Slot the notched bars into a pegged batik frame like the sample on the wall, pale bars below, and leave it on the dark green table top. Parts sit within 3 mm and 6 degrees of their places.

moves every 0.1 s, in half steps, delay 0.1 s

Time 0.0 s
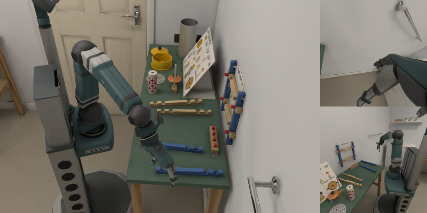C541 R503717413501600500563500422096t515488623i521606624m504606625e427645499

hold
Rm500498500
Ri498500500m500481499
Ri496500500m500456485
Ri495500500m501445462
Rm502459456
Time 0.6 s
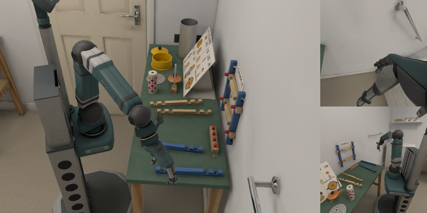C541 R503717413501600501563500422086t515488623i518605624m504572617e427645499

Ri498500500m502483469
hold
Rm500499494
Rm500500496
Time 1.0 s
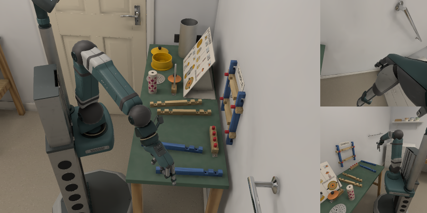C541 R503717413501600501563500422072t515488623i516605624m506544578e427645499

R500496500m500500497
R500484500e500484500
R500470500e500468500
R500458500e500458500
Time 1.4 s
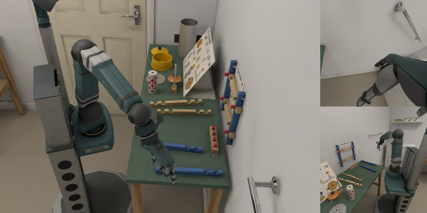C541 R503716413501600501563500422072t515488623i516605624m506544575e427644499

R500448500e500458502
R500448500e500458502
R500456500e500458500
R500460500e500458500
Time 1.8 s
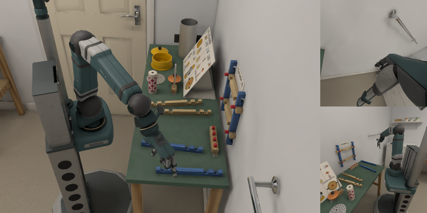C541 R503704413501600501563500422072t515488623i516605624m506544575e426635499

R500458500e500458500
R500458500e500458500
R500460500e500458500
R500460500e500458500
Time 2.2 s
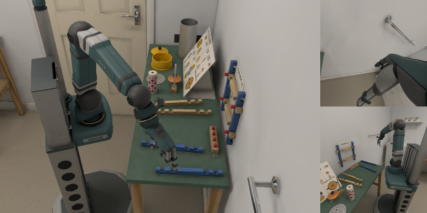C541 R503695413501600500563500422072t515488623i516605624m506544575e426626499

R500462500e500458498
R500472500e503460497
R500486500e502476499
hold
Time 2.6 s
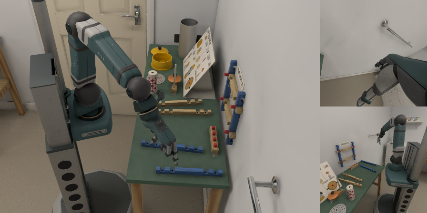C541 R503688413501600500563500422072t515488623i516605624m506544575e427617499

R500500500
hold
hold
hold
B499500503
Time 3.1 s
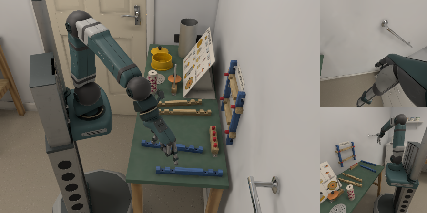C541 R503688413501600500563500422072t515488623i516605624m506544575e427616499

B498500509
B496500518
B495500526
R500500502 B493500534
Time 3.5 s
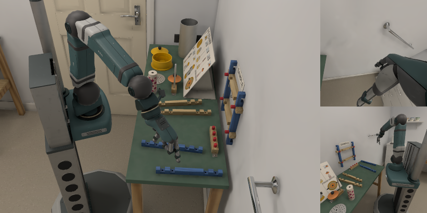C541 R506688416501600501566500425072t515488623i516605624m506544575e426616499

B491500541
B490500548
R500498500 B489499555
B487499561
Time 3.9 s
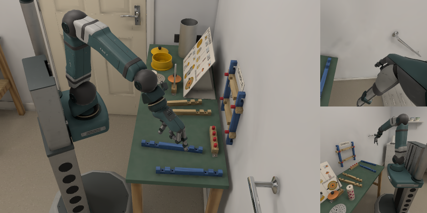C541 R512688428501600501575500434072t515488623i516605624m506544575e423616500

B486499565
B485499569
B484499574
R501500502 B483499578
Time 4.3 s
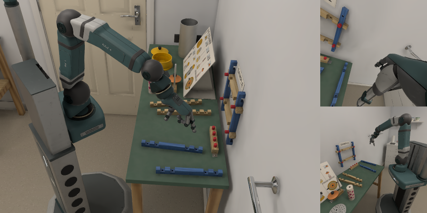C541 R519688449501600501587500450072t515488623i516605624m506544575e418616501

B483499581
B483499583
B482498584
B482498584
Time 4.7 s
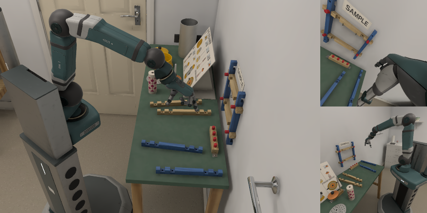C541 R522688475500600501596500473072t515488623i516605624m506544575e411616501

R500500500 B482498583
B483498581
B483498579
B484498577
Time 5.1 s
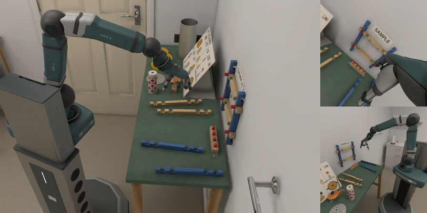C541 R518688502500600501600500498072t515488623i516605624m506544575e404616499

B484499573
B485499569
B486499565
R500500500 B488499560
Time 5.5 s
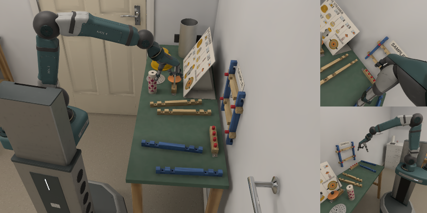C541 R510688524500600501598500519072t515488623i516605624m506544575e398616496

B489499554
B490499548
R500500500 B491499541
B493499533
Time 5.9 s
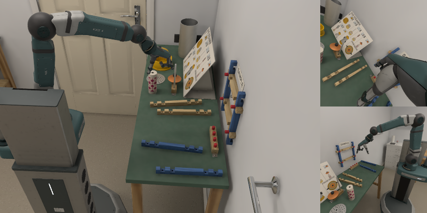C541 R500688538500600501594500535072t515488623i516605624m506544575e395616493

R500500500 B495499525
B497499517
R502500499 B498499510
B496499506
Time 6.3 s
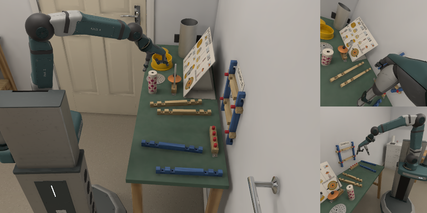C541 R496688544500600501591500541072t515488623i516605624m506544575e393616492

B488499508
B479499511
R499498496 B479499508
B489499500
